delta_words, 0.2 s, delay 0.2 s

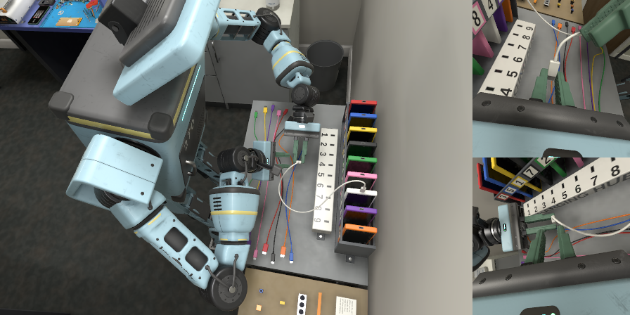R 12 873 453, 64 70 31, -13 50 -86, 22. L 59 937 487, -17 51 -84, -98 0 20, 14. Base. Camera 1025, -14 87 48, 99 16 0

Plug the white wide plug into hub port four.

R right 9 down 36 away 16 cw 2 tipleft 1 L right 0 close 14 B500500500
